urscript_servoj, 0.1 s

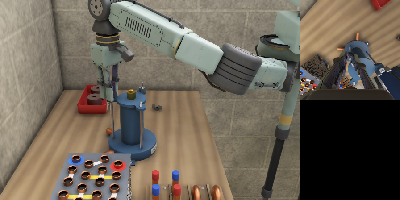R joints -61 107 74 87 -107 -106 3, 734 137 187, 0 1 -100, -56 -83 -1, 19. Torso joints 619. Base. Camera 564 933 568, 6 -89 -45, -100 -7 0
servoj([-1.0669, 1.8680, 1.2974, 1.5212, -1.8589, -1.8463, 0.0578])
rq_move(214)
set_torso([0.619])
set_base([0.000, 0.000, 0.0000])

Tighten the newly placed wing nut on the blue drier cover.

servoj([-1.0629, 1.8595, 1.2902, 1.5146, -1.8579, -1.8569, 0.5306])
rq_move(216)
